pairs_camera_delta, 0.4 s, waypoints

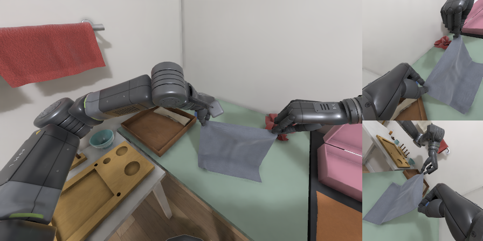R 303 33 381, -19 49 85, -92 -40 3, 0, tips 14 42 125, 17 52 126, 7 45 63, -10 43 56, -22 42 51. L 84 2 426, 14 66 73, -68 61 -41, 0, tips 16 -39 125, 16 -52 126, 6 -45 63, -10 -43 56, -22 -42 51. Base. Head 12 32. Camera 1263, -4 -75 -66

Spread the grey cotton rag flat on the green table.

R: position x=+23 y=+11 z=+78 rotation rx=-0.5 ry=+2.4 rz=+1.4 thumb thumb_x=+4 thumb_y=+26 thumb_z=-11 index index_x=+5 index_y=-25 index_z=-12 middle middle_x=+0 middle_y=+0 middle_z=+0 ring ring_x=+0 ring_y=+0 ring_z=+0 little little_x=+1 little_y=+0 little_z=+0 | L: position x=+23 y=+10 z=+80 rotation rx=-1.4 ry=-0.8 rz=+1.0 grip=+1 thumb thumb_x=+2 thumb_y=-27 thumb_z=-11 index index_x=+5 index_y=+24 index_z=-11 middle middle_x=+0 middle_y=+0 middle_z=+0 ring ring_x=+0 ring_y=+0 ring_z=+0 little little_x=+0 little_y=+0 little_z=+0 | base forward=+0 left=+0 turn_left=+0.0
